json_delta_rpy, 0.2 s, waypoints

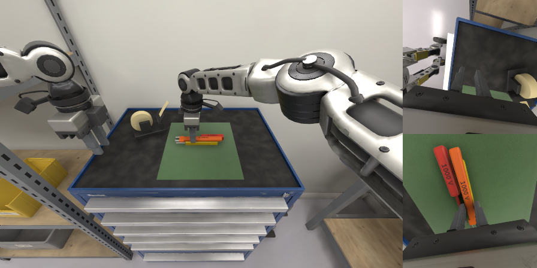R 544 31 36, 0 1 -100, -100 0 0, 20. L 410 270 122, 0 0 -100, 100 0 0, 24. Base. Head 0 40. Camera 125 0 403, 77 0 -64, 0 -100 0

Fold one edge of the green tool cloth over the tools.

{"right": {"position": {"x": 0.0, "y": 0.0, "z": 0.3}, "rotation": {"roll": -0.2, "pitch": 0.0, "yaw": 0.0}, "grip": 0.29}, "left": {"rotation": {"roll": 0.1, "pitch": 0.0, "yaw": 0.0}}, "base": {"forward": 0.0, "left": -0.1, "turn_left": 0.0}}
